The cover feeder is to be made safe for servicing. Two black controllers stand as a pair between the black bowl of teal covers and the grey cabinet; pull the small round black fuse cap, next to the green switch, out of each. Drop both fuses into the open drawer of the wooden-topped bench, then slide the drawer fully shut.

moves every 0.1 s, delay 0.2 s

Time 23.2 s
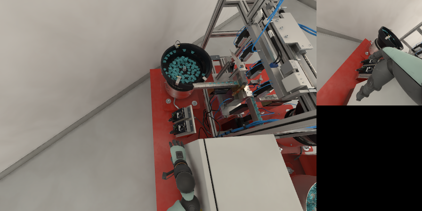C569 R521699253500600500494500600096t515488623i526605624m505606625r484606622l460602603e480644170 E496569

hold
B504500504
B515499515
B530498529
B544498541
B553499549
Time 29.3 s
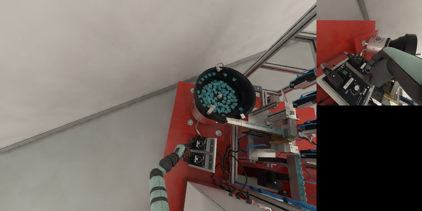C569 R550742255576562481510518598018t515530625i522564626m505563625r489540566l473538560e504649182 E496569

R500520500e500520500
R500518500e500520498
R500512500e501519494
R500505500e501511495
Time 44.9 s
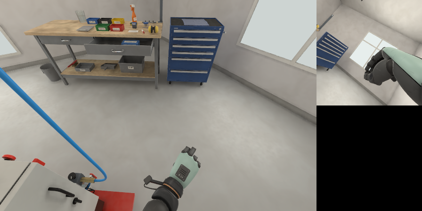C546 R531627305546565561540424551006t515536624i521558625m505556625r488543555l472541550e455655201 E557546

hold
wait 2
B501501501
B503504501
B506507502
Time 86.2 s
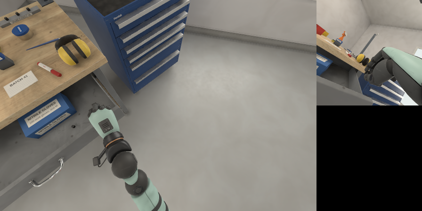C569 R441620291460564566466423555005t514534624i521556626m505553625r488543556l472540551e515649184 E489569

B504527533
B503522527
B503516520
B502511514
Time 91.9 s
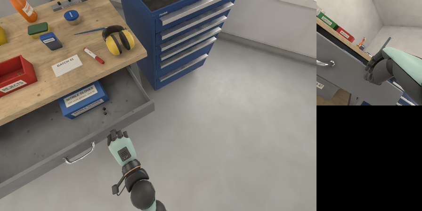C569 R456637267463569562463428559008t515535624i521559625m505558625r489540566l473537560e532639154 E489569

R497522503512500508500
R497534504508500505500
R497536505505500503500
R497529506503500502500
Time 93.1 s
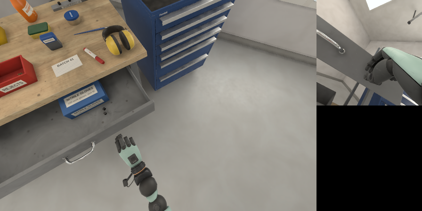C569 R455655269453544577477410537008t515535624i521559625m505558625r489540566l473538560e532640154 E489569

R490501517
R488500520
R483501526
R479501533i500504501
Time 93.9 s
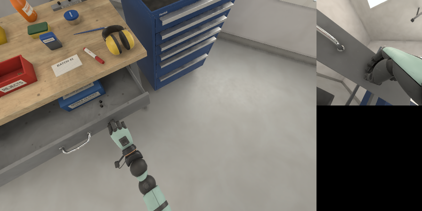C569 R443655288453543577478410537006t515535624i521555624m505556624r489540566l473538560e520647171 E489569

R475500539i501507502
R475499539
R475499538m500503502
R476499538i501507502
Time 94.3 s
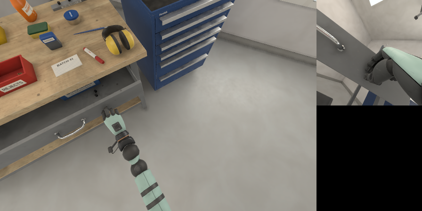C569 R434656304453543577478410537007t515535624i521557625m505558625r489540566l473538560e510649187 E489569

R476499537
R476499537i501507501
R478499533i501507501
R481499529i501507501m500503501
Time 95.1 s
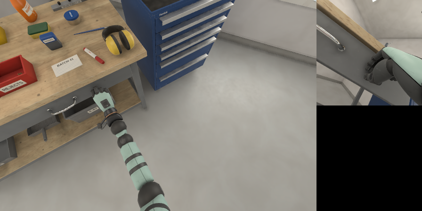C569 R417656332453544577478410537009t515535624i522559625m505559626r489540566l473538560e492643215 E489569

R491499513i500505502
R492499512
R493499511m500499500
R494502509i500501501m500498500
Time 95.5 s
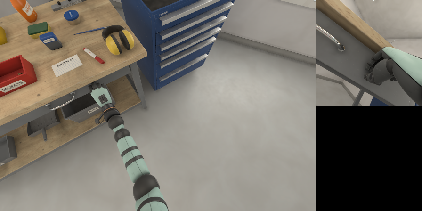C569 R413656337453544577478410537011t515535624i522561626m505560626r489540566l473538560e488640222 E489569

R494501510m500498500
hold
Ri501508503
Ri501509503m500504502
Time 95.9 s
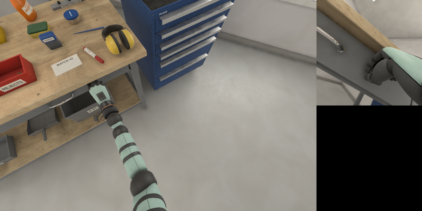C569 R411655340453543577478410537005t515535624i521554624m505556624r489540566l473538560e486638225 E489569

R498501504t500498500i501512503m500507502
R505500492t500495500i502517503m500511503
R513498477t500492500i502522502m500516502
R521498464t500491500i502518500
R525499459i500503499m500504499
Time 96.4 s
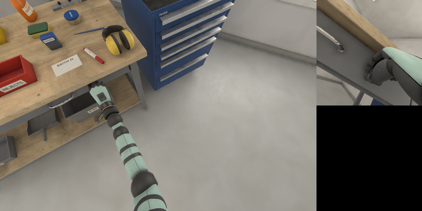C569 R412655338453543577478410537013t515533624i522561626m505561625r489540566l473538560e488639222 E489569

R524498461i500495499
R522497463
R521497465
R519498469
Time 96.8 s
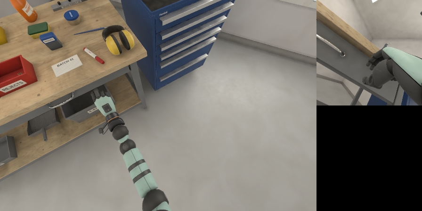C569 R422654322453544577477410538032t515525624i523573626m505570626r489540566l473538560e499646205 E489569

R515498475i500499500
R511498481
R507499490
hold
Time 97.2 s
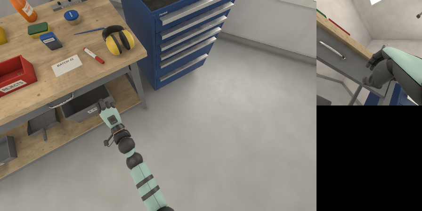C569 R431653308453544577477410537030t515525624i523570625m505570625r489540566l473538560e507648191 E489569

hold
R499500500
hold
hold
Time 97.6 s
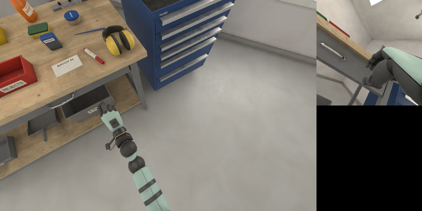C569 R432652306453543577478410537030t515525624i522569625m505570625r489540566l473538560e509649188 E489569

hold
hold
hold
hold
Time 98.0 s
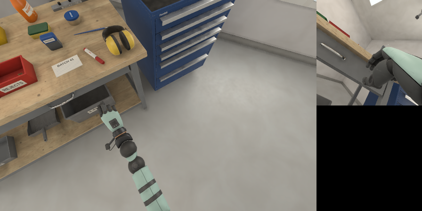C569 R432653305453544577477410537030t515525624i522569625m505570625r489540566l473538560e509649188 E489569

hold
hold
hold
hold
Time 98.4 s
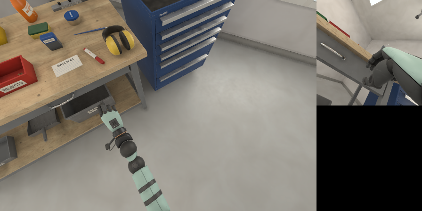C569 R432653305453544577477410537030t515525624i522569625m505570625r489540566l473538560e509649188 E489569

done
